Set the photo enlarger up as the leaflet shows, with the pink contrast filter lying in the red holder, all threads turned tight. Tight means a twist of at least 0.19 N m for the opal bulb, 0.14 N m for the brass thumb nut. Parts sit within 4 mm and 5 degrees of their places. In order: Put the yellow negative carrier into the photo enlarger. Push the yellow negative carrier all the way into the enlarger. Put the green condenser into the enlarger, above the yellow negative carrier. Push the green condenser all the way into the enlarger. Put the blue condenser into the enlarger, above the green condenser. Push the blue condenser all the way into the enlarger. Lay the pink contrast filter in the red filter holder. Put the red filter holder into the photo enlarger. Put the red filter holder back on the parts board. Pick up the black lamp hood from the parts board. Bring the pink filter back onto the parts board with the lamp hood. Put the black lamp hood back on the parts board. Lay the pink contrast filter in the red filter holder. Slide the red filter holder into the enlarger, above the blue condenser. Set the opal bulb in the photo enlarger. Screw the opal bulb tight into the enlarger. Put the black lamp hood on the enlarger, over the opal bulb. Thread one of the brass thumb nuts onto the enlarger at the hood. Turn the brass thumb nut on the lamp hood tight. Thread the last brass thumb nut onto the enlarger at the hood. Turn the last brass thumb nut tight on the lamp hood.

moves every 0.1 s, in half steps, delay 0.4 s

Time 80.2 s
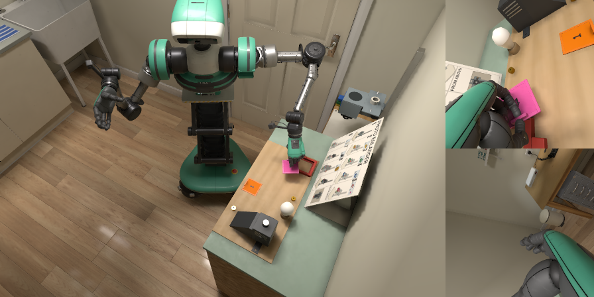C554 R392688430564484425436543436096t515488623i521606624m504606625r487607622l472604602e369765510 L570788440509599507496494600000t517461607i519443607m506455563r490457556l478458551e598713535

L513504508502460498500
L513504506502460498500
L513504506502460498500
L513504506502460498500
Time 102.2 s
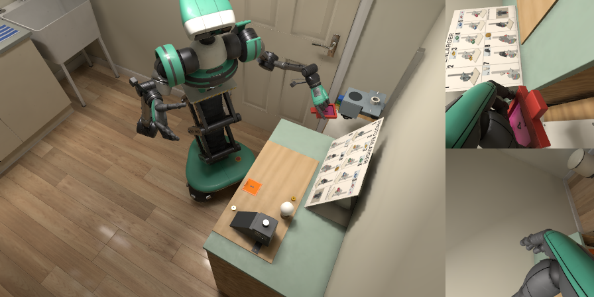C554 R455688418591484462471543414096t515488623i521606624m504606625r487607622l472604602e399765478 L621784516551586497504500600061t514503624i515398625m506455563r490457556l478458551e557772605

hold
hold
L495500507500502500500
L489500519500504500500e494486527
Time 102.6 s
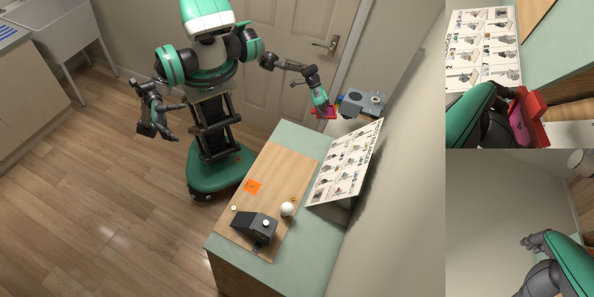C554 R455688418591484462471543414096t515488623i521606624m504606625r487607622l472604602e398765478 L621784516551586498504500600061t514503624i515398625m506455563r490457556l478458551e558772605

L483500534500508500500e487476549
L477500547500510500500e479466564
L474500557498514500500e471456575
L475502561498516500500e469446578
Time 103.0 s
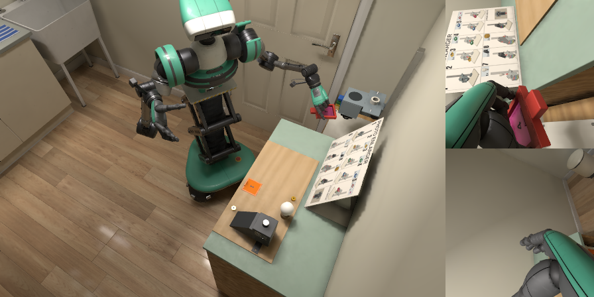C554 R455688418591484462471543414096t515488623i521606624m504606625r487607622l472604602e398765478 L620784517551586497506500600061t514503624i515398625m506455563r490457556l478458551e557771608

L481504564498516500500e467438576
L487502565500516500500t504460498i501536503e468434568
L497502566500518500500e473432559
L505504567498518500500e477434549
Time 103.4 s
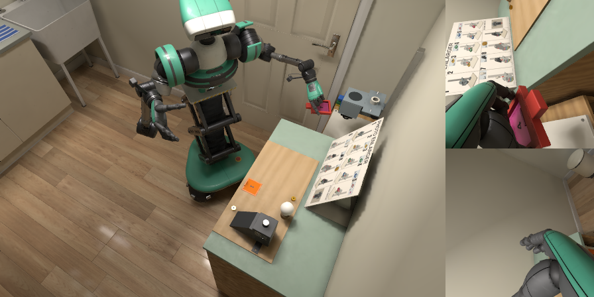C554 R455688418591484462471543414096t515488623i521606624m504606625r487607622l472604602e399765478 L615784528551586492515501599061t514503624i515398625m506455563r490457556l478458551e551763622

L515506567498518500500e484438540
L523504564500518500500e496442530
L532502559500518500500e507450519
L538502556498516500500e517456510
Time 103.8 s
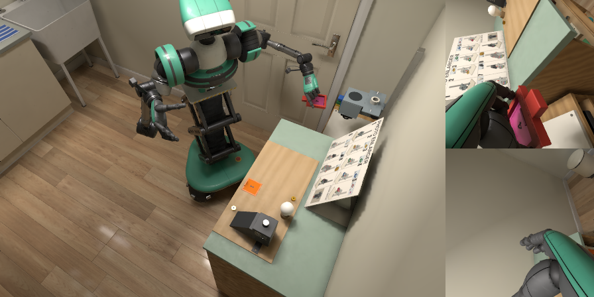C554 R455688418591484462471543414096t515488623i521606624m504606625r487607622l472604602e399765479 L613785541549586485528501596061t516503624i515398625m506455563r490457556l478458551e546749634

L543502551498516500500e521460507
L546502547500514500500t501460498e528464502
L549502535500512498500e539470494
L551504523500510498500e538486489
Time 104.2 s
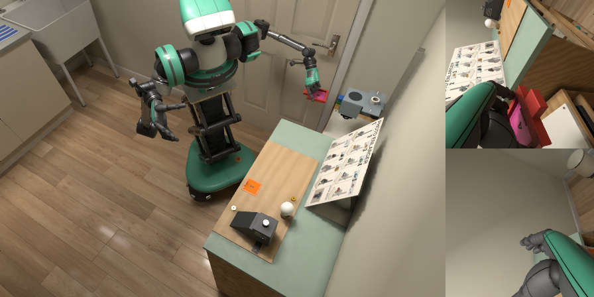C554 R455688418591484462471543414096t515488623i521606624m504606625r487607622l472604602e398765478 L619786553547585478539502592061t516503624i515398625m506455563r490457556l478458551e546739639

L548500507500506500500
L541500496500504500500
L530498490
L520498491
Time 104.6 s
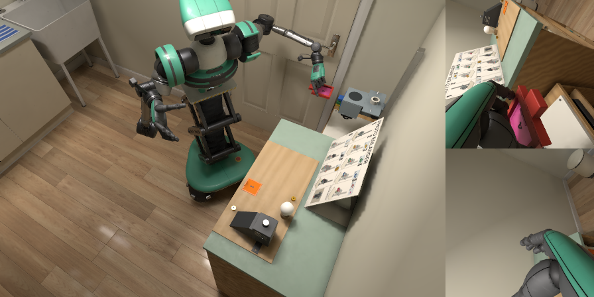C554 R455688418591484462471543414096t515488623i521606624m504606625r487607622l472604602e398765478 L629786560545585473548503588061t516503624i515398625m506455563r490457556l478458551e553733638

L509500495
hold
hold
hold
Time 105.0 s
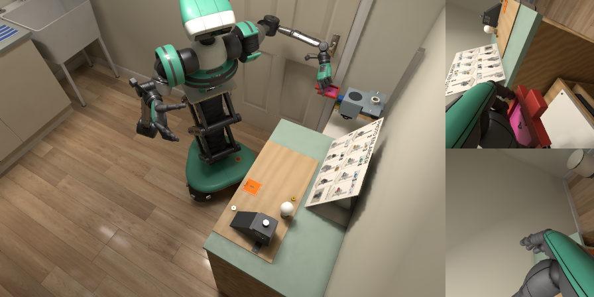C554 R455688418591484462471543414096t515488623i521606624m504606625r487607622l472604602e398765478 L636786559545585472549503587061t516503624i515398625m506455563r490457556l478458551e559733635

L502498498t500460498
L507496497500500498500
L513496494501500496500
L518496490501500494500
L518496488
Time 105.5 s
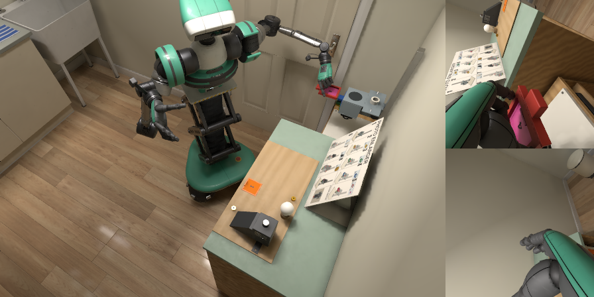C554 R455688418591484462471543414096t515488623i521606624m504606625r487607622l472604602e398765478 L636786559545585472549503587061t515503624i515398625m506455563r490457556l478458551e560733635

L520496491501500496500
L517498492
L518498490
L516498490500500498500
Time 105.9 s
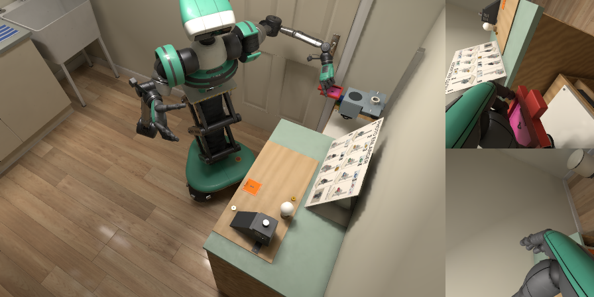C554 R455688418591484462471543414096t515488623i521606624m504606625r487607622l472604602e398765478 L640786557547584472549501587061t514503624i515398625m506455563r490457556l478458551e562733633

L516498490
L518498488
L526498486
L535498481
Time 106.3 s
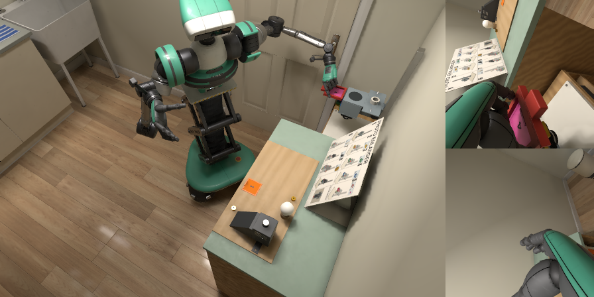C554 R455688418591484462471543414096t515488623i521606624m504606625r487607622l472604602e398765478 L643785555548583472549500587061t514503624i515398625m506455563r490457556l478458551e564733632

L544500476t495460498
L546500472t492461498
L538502473t498466493i501532497
L524502485t504462484i505541481
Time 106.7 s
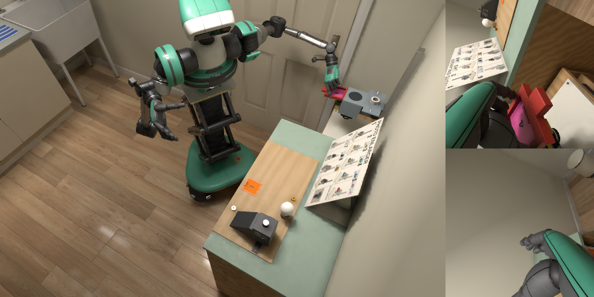C554 R454688418591484462471543414096t515488623i521606624m504606625r487607622l472604602e398765478 L645785554548583472550500587061t521502625i517398625m506455563r490457556l478458551e567733630

L517500494t505466485i506538480
Lt502475490i504526485
hold
Lt500512505i499497502m500501511r500503510l501503509
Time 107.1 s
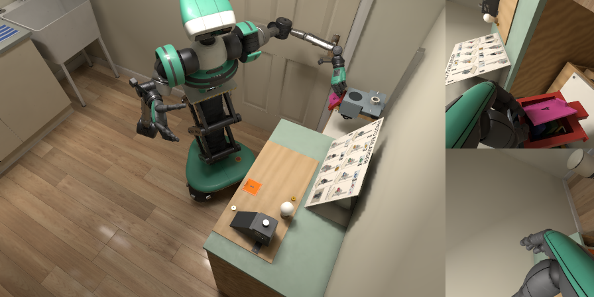C554 R455688417591484461471543414096t515488623i521606624m504606625r487607622l472604602e398765478 L653785549548583472550500586001t516461621i517436627m506455563r490457556l478458551e574731625

L502502498500500500500t500508504i499498502
Lt500506503
Lt500501501i500500501m500500503
Lt500499501i500501501
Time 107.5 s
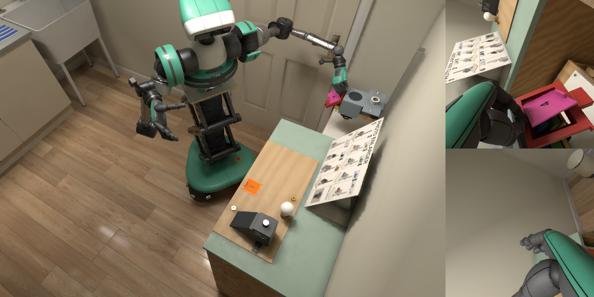C554 R454688418591484462471543414096t515488623i521606624m504606625r487607622l472604602e398765478 L654785549549583472550500587000t515453621i517445624m506456565r490458557l478459552e575731623

Li500502501
Li500503500
Lt501490496i502511496m500500499l500500499
Lt502477490i504524489m500500497r500500497l500500497
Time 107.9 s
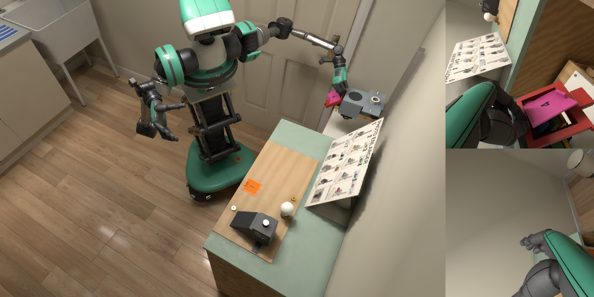C554 R454688418591484462471543414096t515488623i521606624m504606625r487607622l472604602e398765478 L654784548549583472550500587000t515458624i517446625m506456574r490460566l479461560e575731623

Lt504466481i507534480
L504506499m500500497l501500497
Lt505467482m500500497r500500497l501499497
L506506499m500500497
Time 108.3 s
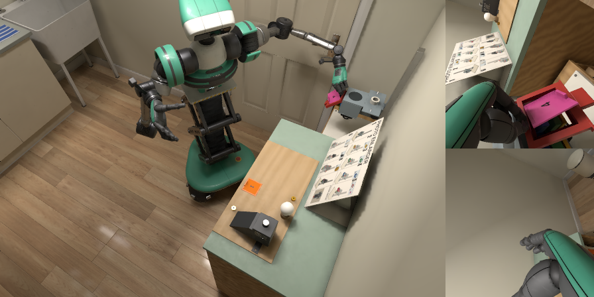C554 R454688418591484462471543414096t515488623i521606624m504606625r487607622l472604602e398765478 L654784548549583472550500587000t515457624i517448625m506456573r490460565l479461559e575731623

Lm500500497r500500497l500500498
Lm500500497r500499497l500500498
Lm500500497l500500498
Lm500500497r500499497l500499498
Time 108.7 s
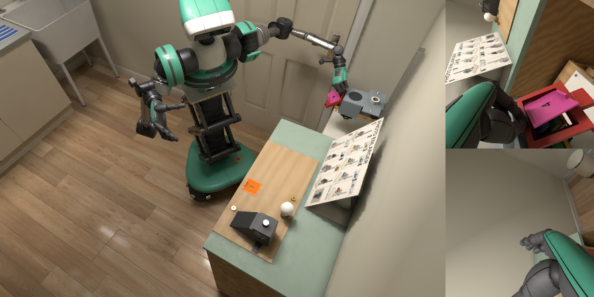C554 R454688418591484462471543414096t515488623i521606624m504606625r487607622l472604602e398765478 L654784548549583472550500587000t512455623i517449625m506456569r490460561l479460555e575731623

Lm500500497r500499498l500499498
Lm500499498
Lm500499498r500499499l500499499
L506508499r500499499l500499499
hold
Lr500498499
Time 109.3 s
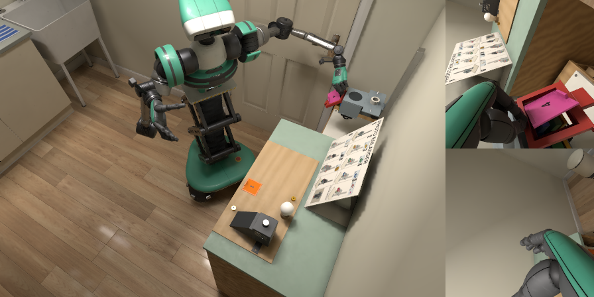C554 R454688418591484462471543414096t515488623i521606624m504606625r487607622l472604602e398765478 L654784548549583472550500587000t512455623i517449625m506455563r490459557l478459551e575731623

L508508499
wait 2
L507508497
L505508495 B500501502
L505508491 B501501503
